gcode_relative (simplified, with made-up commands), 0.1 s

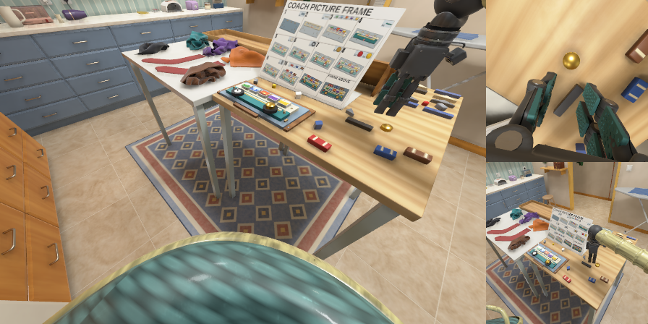R 678 -189 898, 0 0 -100, -100 5 0, 42. Base. Camera 110 29 1134, 62 25 -74, 38 -92 0

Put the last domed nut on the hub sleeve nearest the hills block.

G91 G1 X0.3 Y-0.8 Z-1.2 A0.1 B0.3 C0.1 S41.7
